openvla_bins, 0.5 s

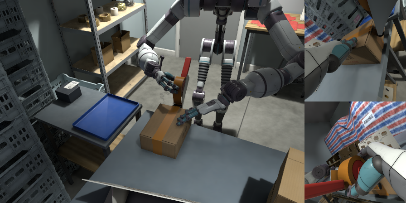R 148 -86 1268, 86 45 -24, -40 29 -87, 98, tips 22 0 153, 30 119 154, 5 118 154. L 251 127 1199, -15 87 47, 97 3 26, 35, tips 73 -128 92, 38 -178 119, 6 -190 126. Base. Camera 913, -5 -79 -62

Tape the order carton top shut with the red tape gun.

120 148 120 131 129 127 179 128 128 128 128 128 128 128 129 128 128 128 128 128 128 128 44 128 128 128 128 128 128 128 128 128 128 128 128
